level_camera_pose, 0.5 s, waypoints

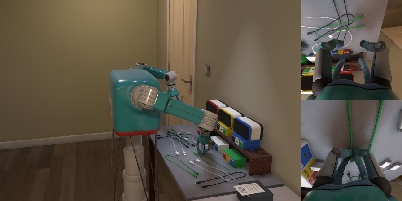R 316 803 1651, -6 99 10, -94 -9 33, 4, tips 0 -6 120, 7 0 121, 0 12 122, -12 0 123. L 165 599 1993, 15 99 2, -77 10 63, 55, tips 0 34 123, 34 0 123, 0 -34 123, -34 0 123. Base. Camera 816, 0 27 96, 100 1 0
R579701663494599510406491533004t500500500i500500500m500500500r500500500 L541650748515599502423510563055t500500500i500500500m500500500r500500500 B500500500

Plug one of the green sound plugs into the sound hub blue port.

R580690660496599509411492546000t500525478i463500459m500460458r541500458 L541650748515599502423510563054i501500500m500499500
